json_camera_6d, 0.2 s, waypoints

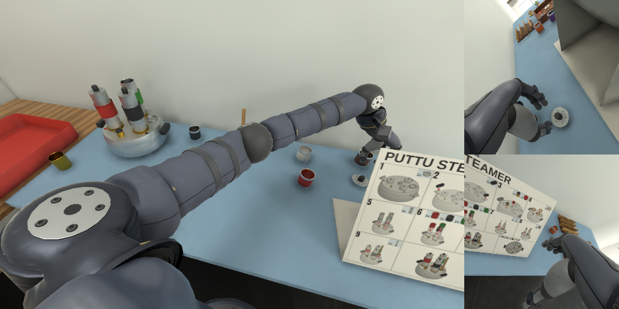R 565 216 172, 0 71 71, 64 -54 54, 96, tips 15 -12 123, 21 106 124, 4 106 125, -13 107 122, -28 104 102. L 433 22 587, -1 71 71, -99 -11 10, 28, tips 15 -25 125, 23 -68 125, 7 -68 126, -10 -40 66, -22 -40 59. Base. Head 40 45. Camera 539, 0 -71 -71
{"right": {"position": [0.565, 0.216, 0.172], "rotation": [-0.766, -0.454, 0.455, 0.642, -0.543, 0.541], "gripper": 0.096, "thumb": [0.015, -0.012, 0.123], "index": [0.021, 0.106, 0.124], "middle": [0.004, 0.106, 0.125], "ring": [-0.013, 0.107, 0.122], "little": [-0.028, 0.104, 0.102]}, "left": {"position": [0.433, 0.022, 0.587], "rotation": [-0.152, 0.697, -0.701, -0.988, -0.112, 0.103], "gripper": 0.028, "thumb": [0.015, -0.025, 0.125], "index": [0.023, -0.068, 0.125], "middle": [0.007, -0.068, 0.126], "ring": [-0.010, -0.040, 0.066], "little": [-0.022, -0.040, 0.059]}, "base": [0.000, 0.000, 0.000], "head": [0.697, 0.787]}

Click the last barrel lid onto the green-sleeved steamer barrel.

{"right": {"position": [0.564, 0.216, 0.172], "rotation": [-0.767, -0.454, 0.454, 0.642, -0.543, 0.541], "gripper": 0.096, "thumb": [0.015, -0.012, 0.123], "index": [0.021, 0.106, 0.124], "middle": [0.004, 0.106, 0.125], "ring": [-0.013, 0.107, 0.122], "little": [-0.028, 0.104, 0.102]}, "left": {"position": [0.446, 0.048, 0.611], "rotation": [-0.169, 0.694, -0.700, -0.986, -0.117, 0.121], "gripper": 0.029, "thumb": [0.015, -0.025, 0.125], "index": [0.023, -0.068, 0.125], "middle": [0.007, -0.068, 0.126], "ring": [-0.010, -0.040, 0.065], "little": [-0.022, -0.040, 0.059]}, "base": [0.000, 0.000, 0.000], "head": [0.697, 0.787]}
